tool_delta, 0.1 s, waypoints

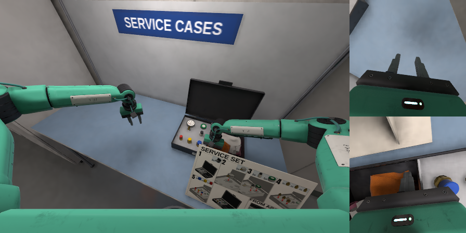R 221 697 351, -11 96 -27, -93 0 37, 0. L -232 527 462, 0 100 0, -96 0 -29, 41. Base. Head 0 46. Camera 719, 0 72 70, 100 0 0

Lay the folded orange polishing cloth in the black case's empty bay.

R498503502 L500500500501500499500 B500499500 E505500
